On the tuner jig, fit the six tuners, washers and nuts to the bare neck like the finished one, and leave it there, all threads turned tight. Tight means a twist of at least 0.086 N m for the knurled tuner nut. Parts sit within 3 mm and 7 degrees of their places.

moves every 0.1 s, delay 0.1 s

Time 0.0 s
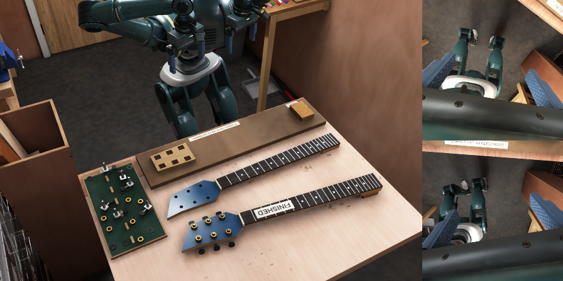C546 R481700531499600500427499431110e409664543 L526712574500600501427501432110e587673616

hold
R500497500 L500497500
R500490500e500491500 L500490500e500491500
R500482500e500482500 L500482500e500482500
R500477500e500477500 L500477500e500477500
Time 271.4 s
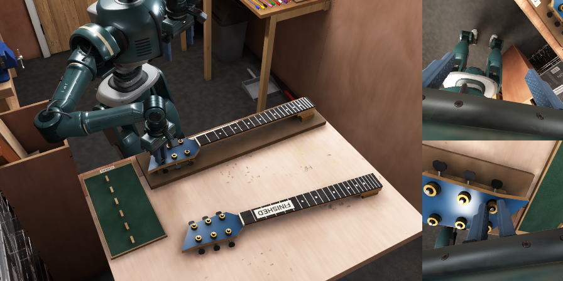C546 R459751472500600500432500427015e386709468 L473700548500600501444501417110e522662603

R500500500500558501500
R500500500500559501500
R500500500500559500500
R500500500500559500500
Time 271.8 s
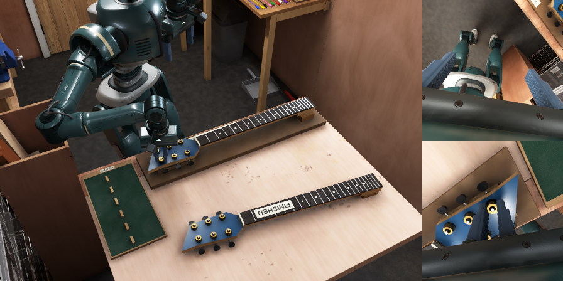C546 R459751472500600500400500502015e386709468 L473700548500600501444501417110e522662603

R500500500500558500500e499499500
R500500500500558500500
R500500500500559500500
R500500500501559500500
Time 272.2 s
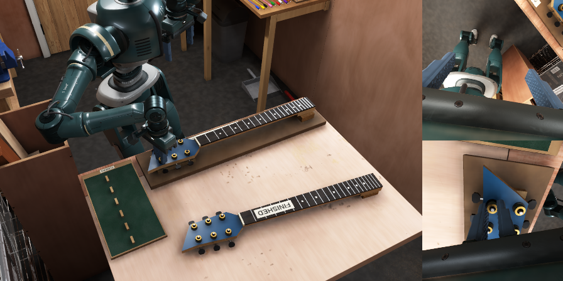C546 R460751472500600500435500576015e386709468 L473700548500600501444501417110e522662603

R500500500501558500500
R500501500500558500500
R500501500500558501500e499499500
R500501500500559501500
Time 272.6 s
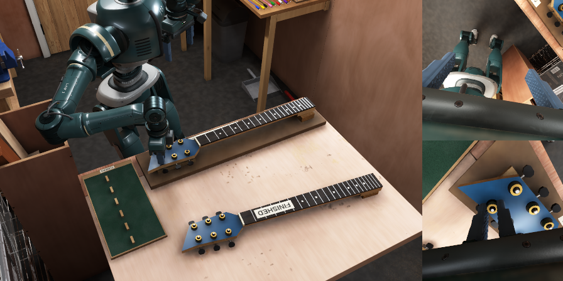C546 R460751472501600501514499599015e386710468 L473700548500600501444501417110e522662603

R500501500500558500500
R499501500500558500500 L500500500
R499501500501559500500
R500501500501559500500
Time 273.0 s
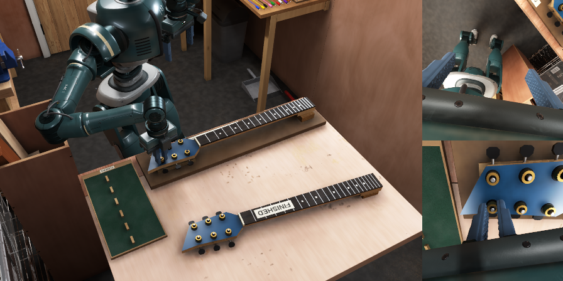C546 R459751472501600500583499555015e386710468 L473700548500600501444501417110e522662603

R500501500500559500500
R500501500500558501500e500498499
R500501500500558500500
R500501500500558500500
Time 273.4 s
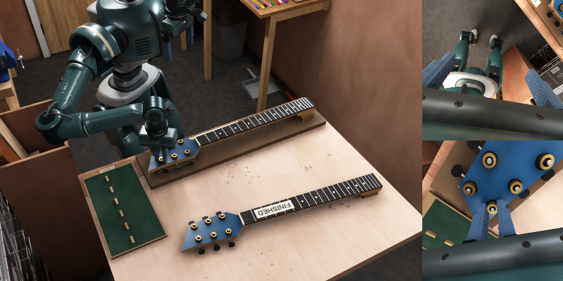C546 R459751472501600500597499474015e386710468 L473700548500600501444501417110e522662603

R500501500500558500500
R500501500501555500500
R500501500500535500500
R500501500500514500500
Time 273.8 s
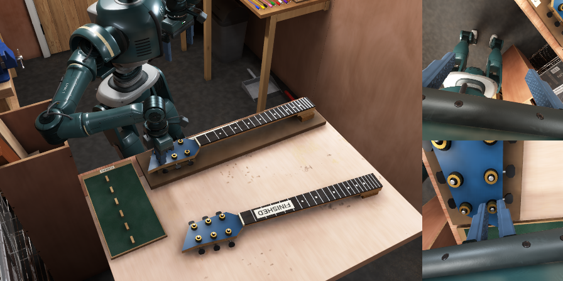C546 R459751472501600500547500412015e386710468 L473700548500600501444501417110e522662603

hold
hold
R500501500500475500510
R500501500500450500509
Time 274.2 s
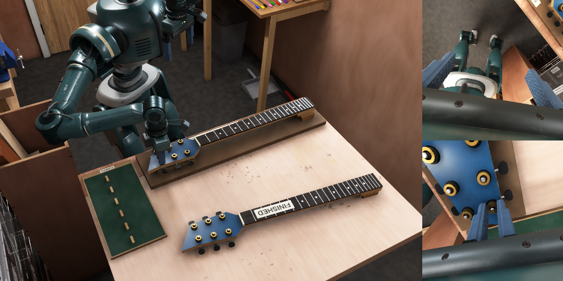C546 R459751472501600500535500406015e386711468 L473700548500600501444501417110e522662603

R500500500500438500500
R500499500500438500500
R500499500500438500500
R500500500499438500500
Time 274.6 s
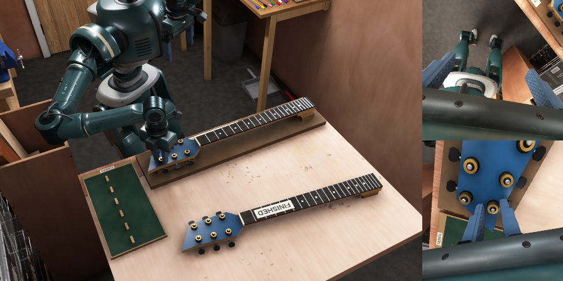C546 R459751472501600500591500459024e386711468 L473700548500600501444501417110e522662603

R500500500499438500500e499497500
R500500500500438500500
R500500499500438500500
R500500500500439500500
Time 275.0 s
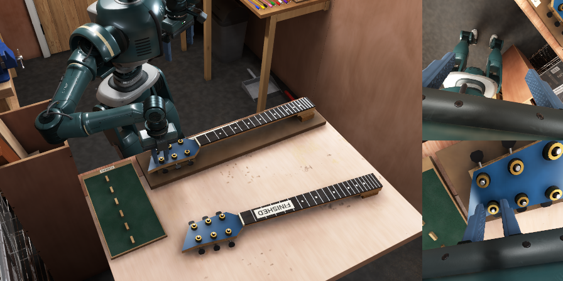C546 R459751472501600500589500546024e386710468 L473700548500600501444501417110e522662603

R500500500500438500500
R500500500500438500500
R500500500500439500500
R500500500500439500500
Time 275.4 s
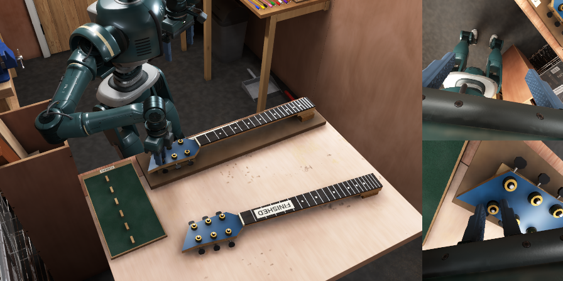C546 R459751472500600500520500598024e386710468 L473700548500600501444501417110e522662603

R500500500500439500500
R500500500500438500500
R500499500500438500500e499495499
R500499500500438500500
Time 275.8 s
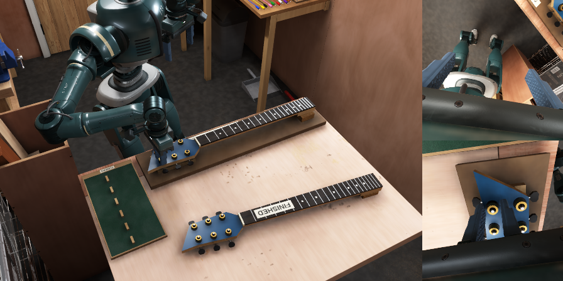C546 R459751472500600500437500578024e386710468 L473700548500600501444501417110e522662603

R500499500500438500500
R500500500500438500500
R500501500500438500500
R500500500500438500500
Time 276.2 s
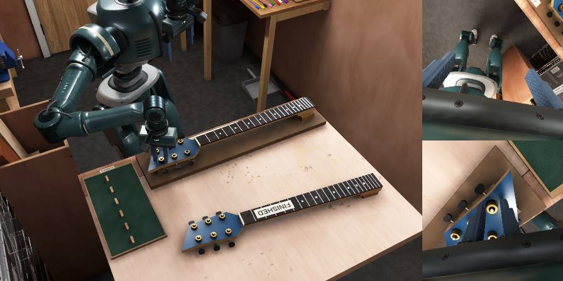C546 R459751472500600500400500499024e386709468 L473700548500600501444501417110e522662603

R500500500500438500500
R500500500500438500500
R500500500500439500500
R500500500500446500485
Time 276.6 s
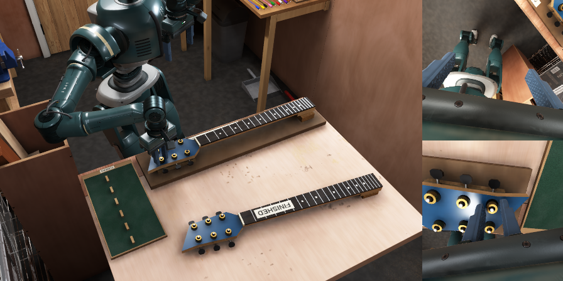C546 R459751472500600500438500422024e386709468 L473700548500600501444501417110e522662603

R500500500500487500500
R500500500500532500500
R500500499500557500500e499497500
R500500499500562500500
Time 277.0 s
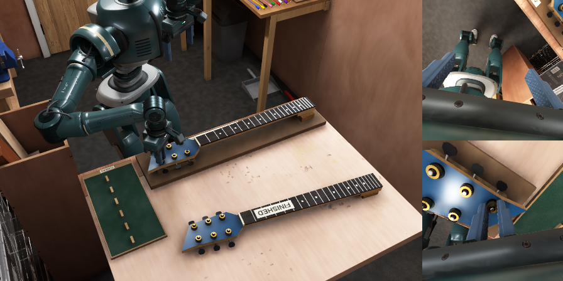C546 R459751472500600500456500410015e386709468 L473700548500600501444501417110e522662603

R500500499500562500494
R500500499500562500500
R500500499500562500500
R499500499500562500500
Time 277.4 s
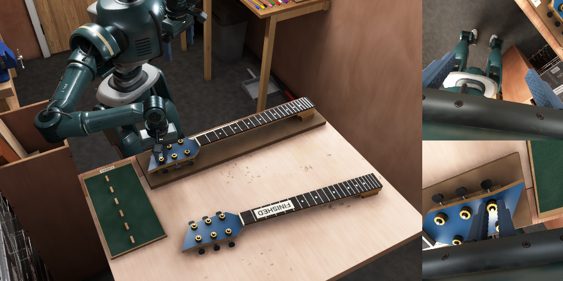C546 R459751473501600501403501478015e386709468 L473700548500600501444501417110e522662603

R499500499500562500500
R499500499500562500500
R499500499500562501500
R499500499500562501500
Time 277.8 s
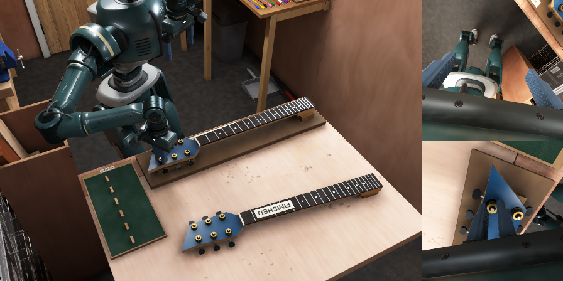C546 R459751472501600500421501562015e385709468 L473700548500600501444501417110e522662603

R499500499500562500500e499498500
R498500499500563500500
R498500500500562500500
R498500500500562501500
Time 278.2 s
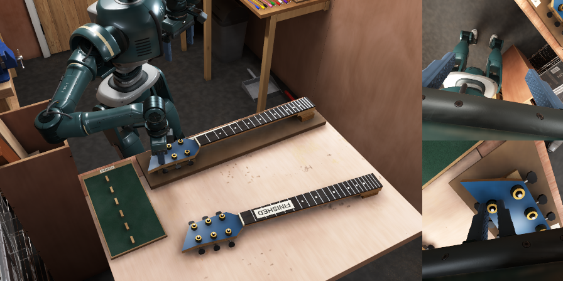C546 R460751472501600500499500600015e385709468 L473700548500600501444501417110e522662603

R499500500500562501500
R499500500501562501500
R499500500501562500500
R499500500500562500500e499498500
